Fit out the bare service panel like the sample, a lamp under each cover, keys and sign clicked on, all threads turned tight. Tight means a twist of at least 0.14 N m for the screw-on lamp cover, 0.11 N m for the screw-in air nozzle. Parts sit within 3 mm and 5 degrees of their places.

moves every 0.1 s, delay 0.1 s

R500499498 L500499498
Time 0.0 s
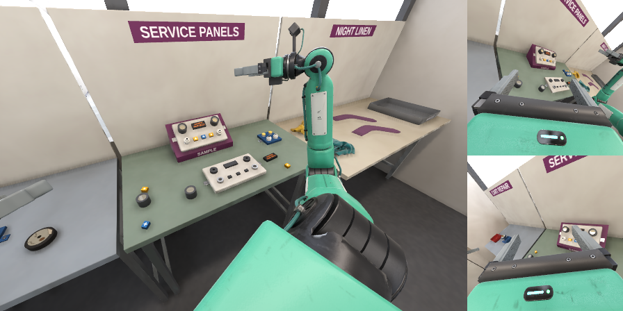C537 R503528399409519538541519589110e576605359 L404556301513520597592462496110e362603183 E451537

B500497498
B499489493
B498478487
B497466481
B496457475
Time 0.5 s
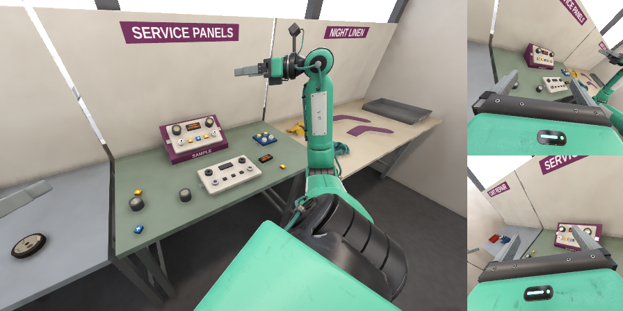C537 R504528399409520538541519589110e575605359 L404557301513520597592462495110e363603182 E451537

B495449470
B494442465
B493437463
B492434461
B492433461
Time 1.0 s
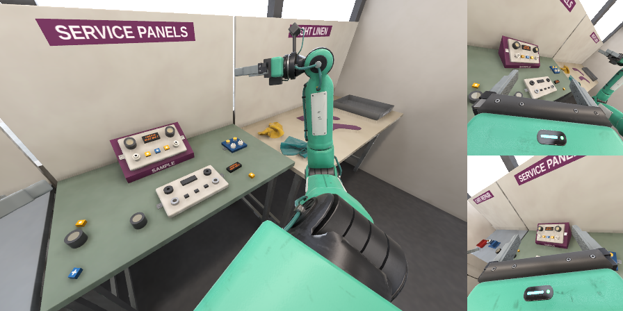C537 R504528399409519538541519589110e572605357 L404556300513520597592462495110e361603179 E451537

B493435461
B493438462
B494442465
B495448469
B496456474
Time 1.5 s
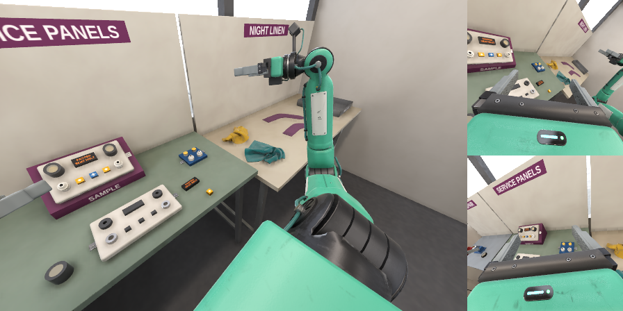C537 R503528399409519537541520589110e572605357 L404556300513520597592462496110e361603179 E451537

B496466480
B498477486
B499488493
hold
hold
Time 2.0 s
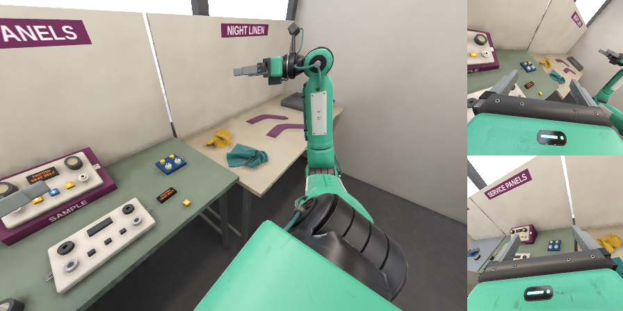C537 R503528398409519537541519589110e575604358 L403556300513520597592462496110e362603182 E451537

hold
hold
L502499500
R501502499 L501502499
R499508497e500509500 L499509498e500510499
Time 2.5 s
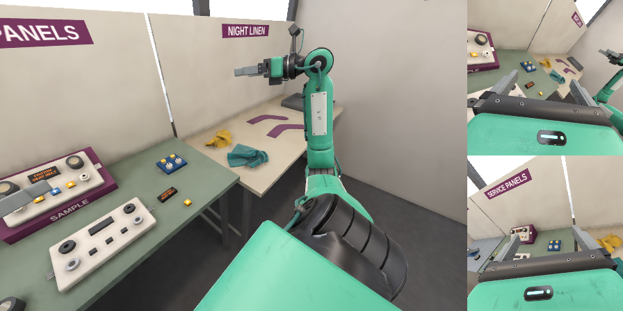C537 R503528399409519537541520589110e575605358 L404556300513520597592462496110e362603183 E451537

R499516497e500517500 L499517497e500518500
R500522498e500523500 L500523498e501524500
R500524499e499525499 L501525499e501524498
R501523498e499524499 L501523499e501523499
R500518498e500520500 L500518498e500520501
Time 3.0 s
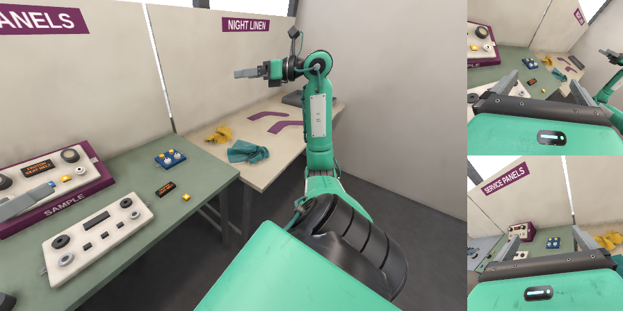C537 R503530399409519537541520589110e575605358 L404558300513520597592462496110e363603182 E451537

R500511498e502512503 L500511498e498515504
hold
hold
hold
hold
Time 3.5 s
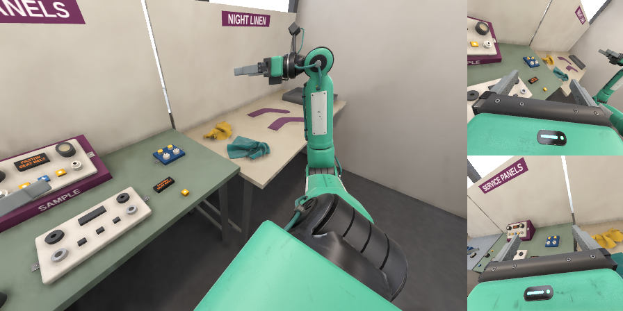C537 R503528399409519538541519589110e576605359 L404556300513520597592462496110e362603183 E451537

hold
E505500
E525502
E557503
E591506
E618507
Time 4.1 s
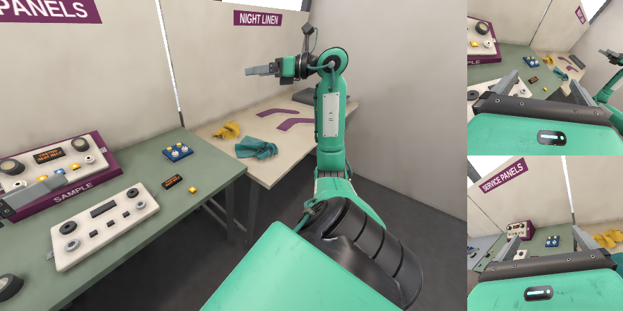C537 R518528398413519545549519585110e587605351 L411556308521520596592462487110e359603195 E456537

E631508
E627507
E607506
E573504
hold
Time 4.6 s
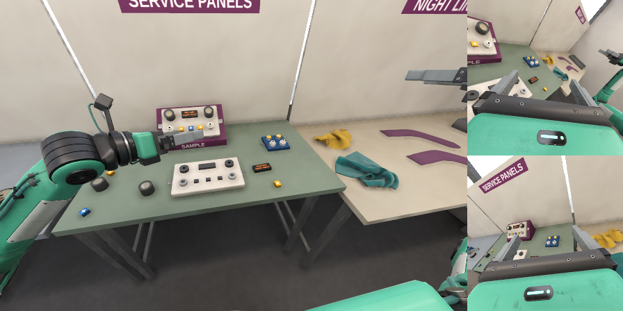C540 R614527353457519588590519540110e642604275 L474556345574520564566462436110e365602284 E492539

hold
hold
hold
hold
hold
R498500500500501500461 L499500500500499500462
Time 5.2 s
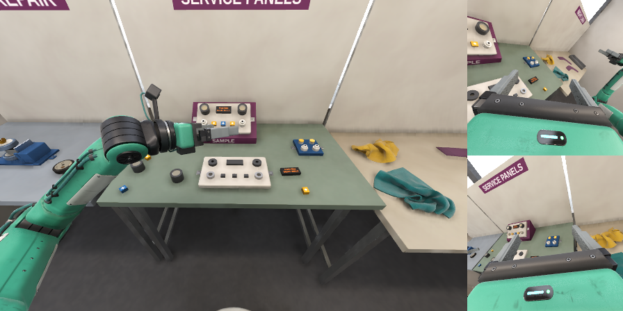C540 R629527336469519593594519527110e646604255 L490555347582520554557462427110e374602302 E500540

R494508510498503499500 L497503504500495502500
R489517521496506497500 L496505510499490505500
R485525531495510497500 L494508516499486506500
R483529536494512497500 L491510520499484506500
R481531539493512497500 L487514522498483507500
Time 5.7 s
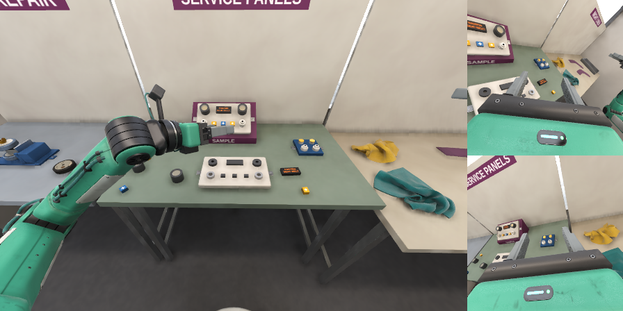C540 R625536346480526595597518515071e647603253 L488558352571526566570465438072e376601304 E500540

R480530539493512496500e508481504 L483515522497482507500
R480530540493513497500e507478512 L479516520497482506500
R480530540493513498500e503479523 L474517518497483506500
R481531540493513498500e495489535 L469519516496483506500
R481531540493512499500e484502546 L466518513496482506500
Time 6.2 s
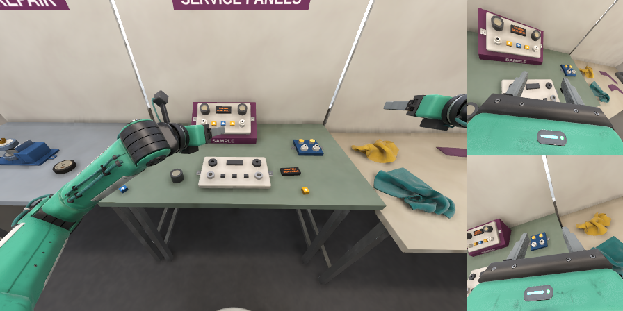C540 R615553368504539592599513491071e650594258 L478567364543537582590472465072e379600307 E500540

R480530539492512499500e475510553 L464518509495482506500
R479530539492512499500 L462518505495483505500
R479529538493512500500 L460518502494483505500
R479529538493513500500 L458518499494483505500e491501491
R479530537492513500500e467501543 L457517496494483504500
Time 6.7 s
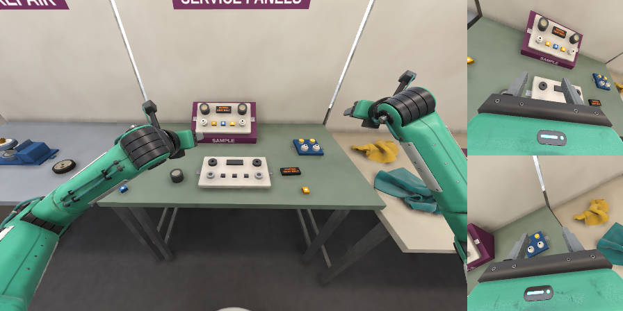C540 R605570390524552582594509467071e637598283 L458577367511548587598480498072e375600304 E500540

R479531537492512501500e475489537 L456518494494483503500
R480532536493512502500e480480534 L456518492494482503500
R481533535493512502500e480476533 L456518491493482503500
R482534535493512502500e476475533 L455519489493483502500
R482535534493512503500e472476533 L455520488493483502500
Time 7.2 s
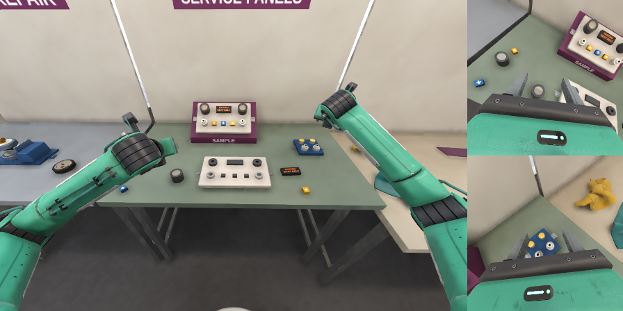C540 R594590412542564564582503443071e621589306 L432589363479559578593487534072e366600294 E500540

R483536531493512503500e470477531 L454521486493483502500
R485536527493511503500e469478528 L455521486493483501500
R489531520495509503500e473483522 L456523485492483500500
R493523513497506503500e479491515 L457525485492483500500
R497513506498503502500e488496507 L461528486493483500500
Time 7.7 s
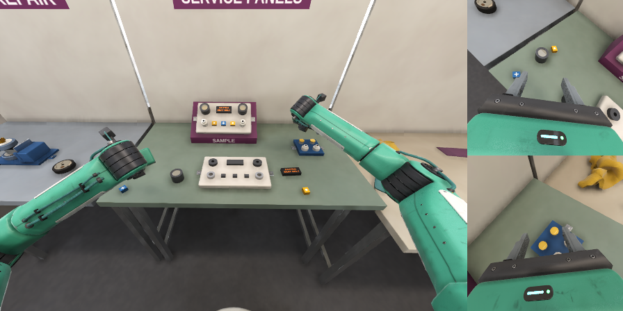C540 R587606424549572549571500429071e610580318 L411600357459567561580494560072e359600285 E500540

L465529488494484499500
L473526491495487499500
L483521494496491499500
L492511497498495500500
L498503499
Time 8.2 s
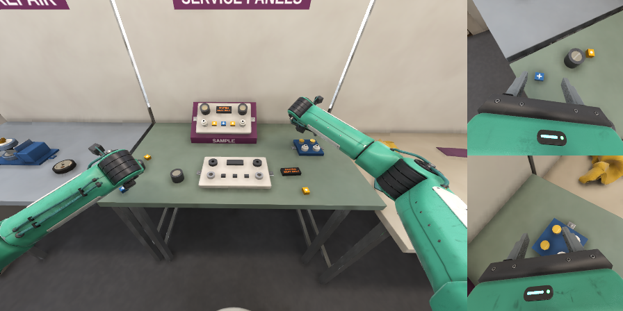C540 R586609426549573548570499428071e607579320 L396614352448573543564500577072e354602275 E500540

hold
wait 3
L501498499
R501498498 Le499497502
hold
hold
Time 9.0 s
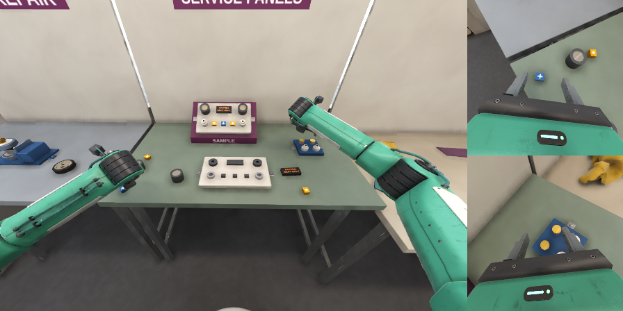C540 R587608425549573548570500428071e607579319 L396614352447573543563500578072e354601275 E500540

hold
R496509499500500500470e497498502
R493520499e497499501
R493525499e495505501
R494525500
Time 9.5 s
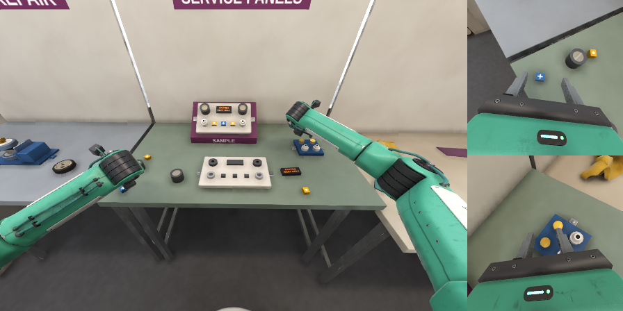C540 R584615425549573547570499428041e606579320 L396614352447573543563500578072e354601275 E500540

R496522500
R499515500
R501507499
hold
R501499499
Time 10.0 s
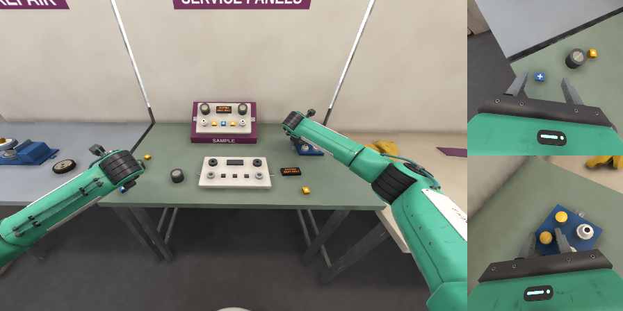C540 R583623426549573547570500428041e605582320 L396614352447573543563500578072e354601275 E500540

R501499499501500501460
hold
R501499499500500500500
hold
hold
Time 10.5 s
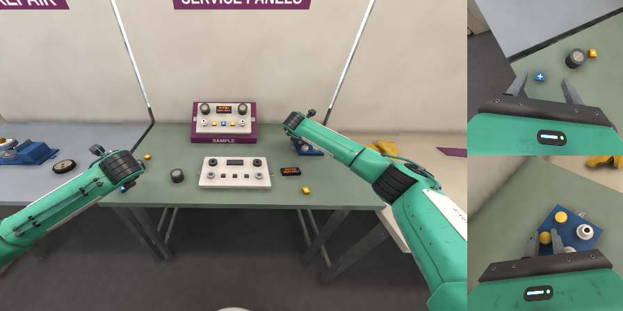C540 R583623426549573548570500429025e605582319 L396614352447573543563500578072e354601275 E500540

hold
R500487498
R498476497500499500500
R486471493500496500500
R471474487500493500500
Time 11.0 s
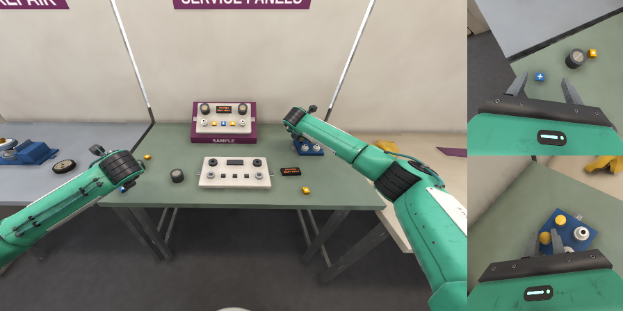C540 R583617425548573548571500429025e606580320 L396614352447573543563500578072e354601275 E500540

R459480482500491500500
R453485478500490500500
R451489477500490500500
R449491477500490500500
R449493477500490500500
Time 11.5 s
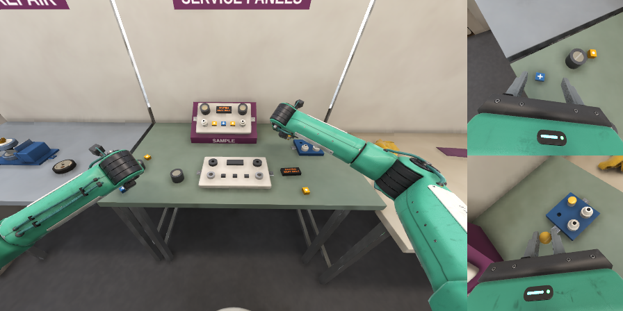C540 R559608415539573556582500443025e606578320 L396614352447573543563500578072e354601275 E500540

R450495477500490500500
R450496477500490500500
R450497477500490501500e483498508
R449498477500490501500e483488510
R449498477500490500500e481488510
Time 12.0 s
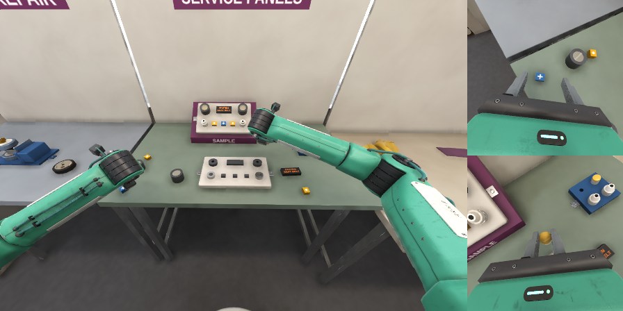C540 R532606403528573563591500459025e599579324 L396614352447573543563500578072e354601275 E500540

R449499476499489500500e478496509
R449500476499489500500
R450501476500490500500
R450501476500490500500
R450502476500490500500
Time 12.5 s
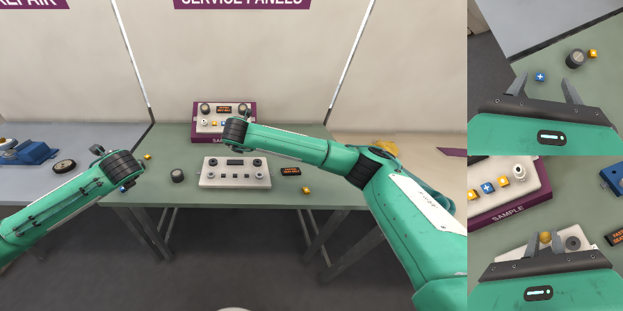C540 R502606389514573567598500479025e583576329 L396614352447573543563500578072e354601276 E500540

R451503476500490501500
R452505476500490501500
R456506478500490500500
R464507483500492500500
R475506488500495500500
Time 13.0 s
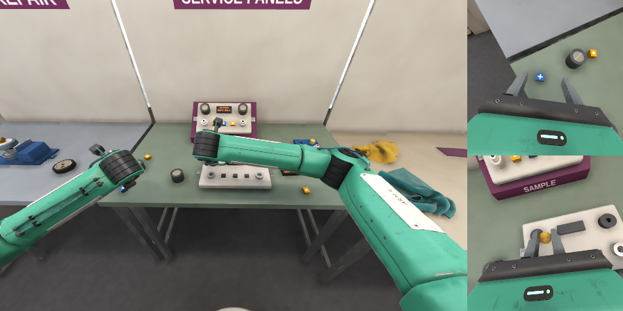C540 R479609378503573568600500495025e571578331 L396614352447573543563500578072e354601276 E500540

R488503493500497501500
hold
hold
hold
hold
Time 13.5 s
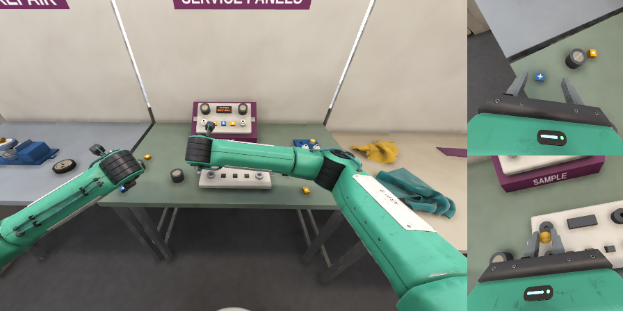C540 R474610376500573568600501499025e566580331 L396614352447573543563500578072e354601276 E500540

R501503513 L496506499500500500470
R502507524 L491514500
R502509521 L488519502
R502509512 L488520502
R502507504500500500500 L492517501500499499500
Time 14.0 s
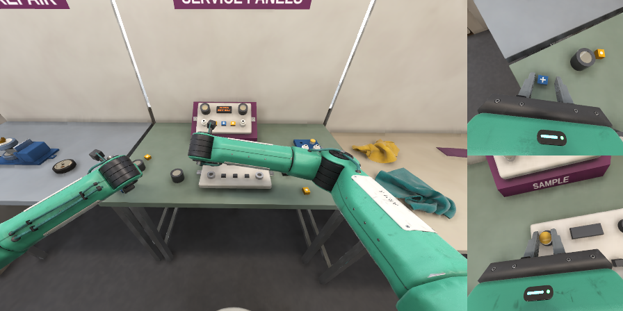C540 R474614384500573568600500499025e566580331 L392620353447573543563500578042e352601272 E500540

R502505500 L496513500
R501504499 L499506500500500500500
R501505499 L500501499500500501460
R500504499 L501499499500500500460
R501503499 L501499499500500500471
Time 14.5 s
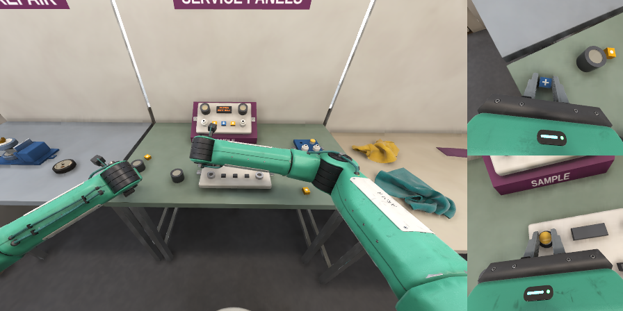C540 R474617385501574568600500499025e566582331 L390625354447573542562500578023e351601269 E500540

hold
hold
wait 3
R500500499500500500514
hold
hold
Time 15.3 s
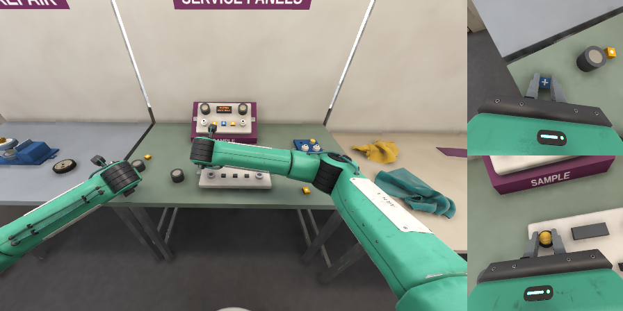C540 R474618385501573568600500499037e566582331 L390625354447573542562500578023e351601269 E500540

R501499499
R502493499 L501493499
R503481500 L501482499
R514476503501502500500 L509473500500503500500
R532481508501504500503 L523471502501507500500
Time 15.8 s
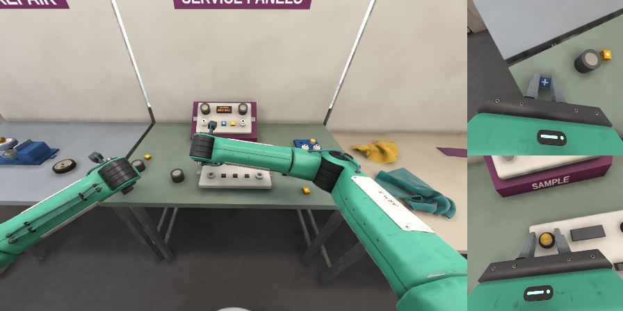C540 R475613385501573568600500499039e566581331 L390621354447573543563500578023e351601270 E500540

R547488514502506500500 L539475505501511500500
R555491517502507500500e539494495 L550480506500513500500
R556494517502507500500e540494493 L554486506500513500500
R556495516502507500500 L555490506500513500500
R555497516502507499500 L555493505500513500500e528504534
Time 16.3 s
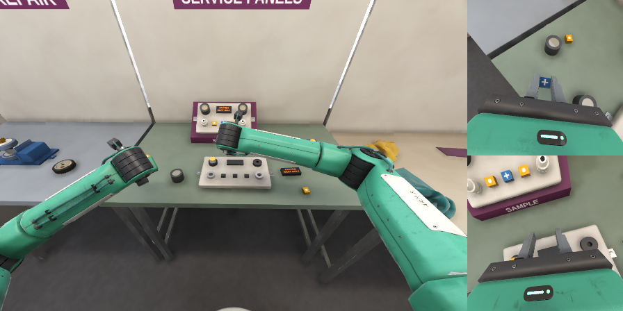C540 R500608393509571570599501487042e583577329 L413611357457573553578500563023e359603283 E500540

R556498516502507499500 L556494505500513500500e527499533
R556498517503507499500 L556495506500513500500e529499532
R556499517503506500500 L556496506500513500500e533502530
R556500516502506500500 L557497505500513500500e535505528
R557500516502507499500 L557498505501514499500
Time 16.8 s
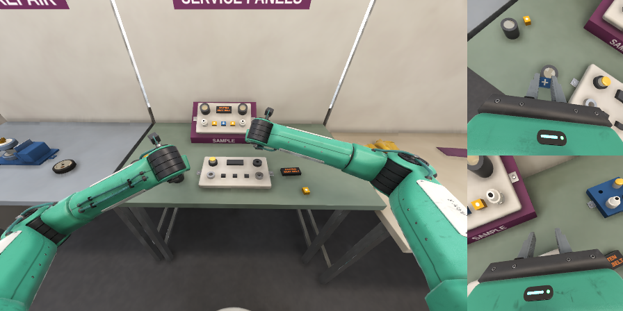C540 R530608403518568571597501476042e601576323 L443608360471573561590500543023e375604300 E500540

R556500516502507499500 L556499505501514499500
R555501516502507499500 L556500505500513500500
R555502516502507499500 L556501505500513500500
R555503516502507499500e518498488 L556502505500514499500
R554503515503507499500e516498489 L554503504500513499500
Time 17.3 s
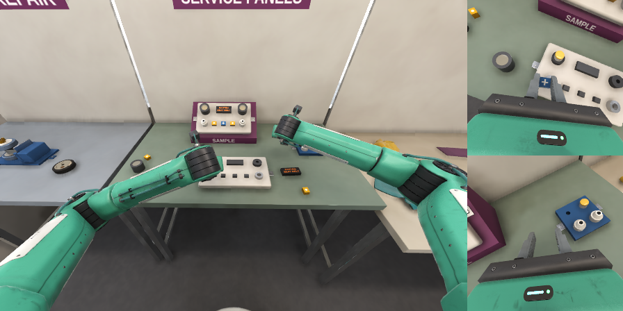C540 R560609412528565570593500463042e615576315 L473609364487573567598500519023e394605313 E500540

R554503515503507499500e514501489 L551505504500512500500
R553506515502506499500e511502491 L544507503501511500500
R551507515502506499500e508503493 L533507502501509499500
R544508513502506499500e505504495 L520506501500506499500
R533507509501504499500e502503498
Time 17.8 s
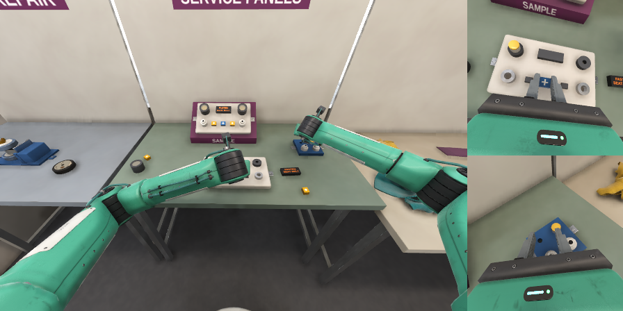C540 R588613421537562569588500452042e623576309 L496612366500573568600500500023e409605319 E500540

R520505505501503499500e501502498
hold
R500499499
hold
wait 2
R498499499
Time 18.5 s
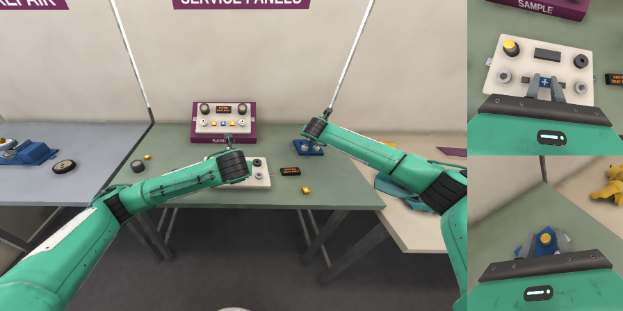C540 R596615423540561568586500449042e624577308 L497613366501573568600500499023e410606319 E500540

R497498499 L498499498
R497498499
hold
hold
hold
R501507502 L500504502
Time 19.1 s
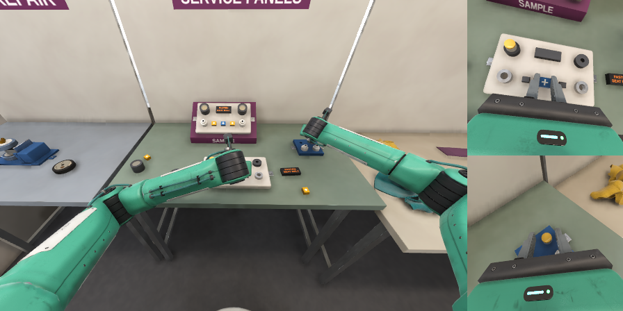C540 R595615424540561568586500449042e624577308 L497613366501573568600500499023e410606319 E500540

R502515505 L501508504501499500500
R502517505 L501508504
R502512503 L500506501
R500505500 L500505499
R499501498500499500460 L499505499
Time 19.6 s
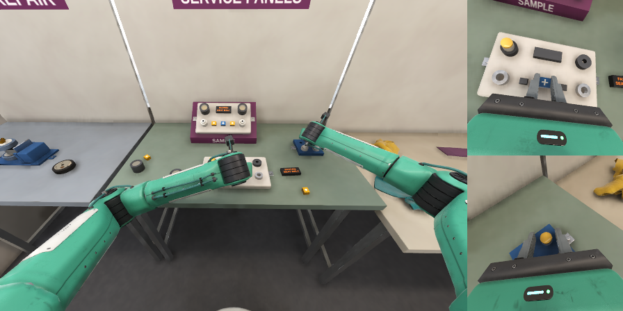C540 R596622426540561568586500449042e622580308 L497616367500573569600500500023e410607318 E500540

R499499499500499500460 L499505499
R500499499500500500471 L499505499
L499505499
L499505499
L499506499
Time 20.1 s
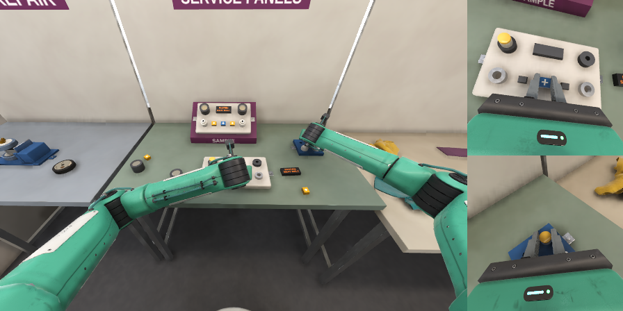C540 R596622426540561568586500449025e622580308 L497619368500573569600500500023e410608317 E500540

L499508499
hold
hold
L499505499
L499502499
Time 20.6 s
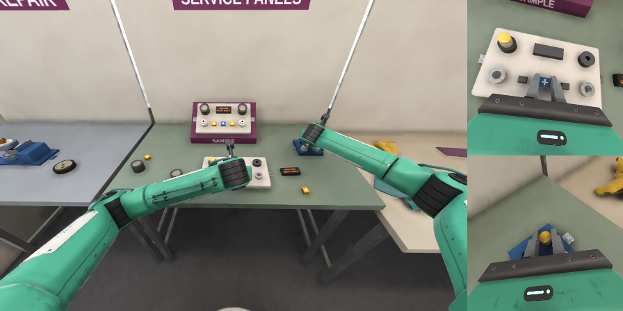C540 R596623426540561568586500449025e622580309 L497619368500572569600500500023e410609318 E500540

L499499499
L499496499
L499497499
L499499499
hold
hold
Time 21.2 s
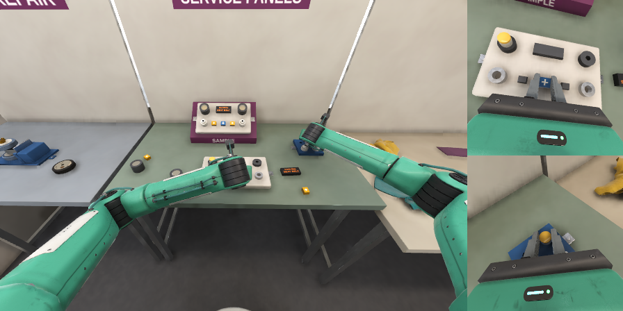C540 R596622426540561568586500449025e622580308 L497619368500573569600500500023e410608317 E500540

L499499499500500500514
hold
hold
hold
R499492499 L499494499e502501500
R499480499 L498484499499499500500
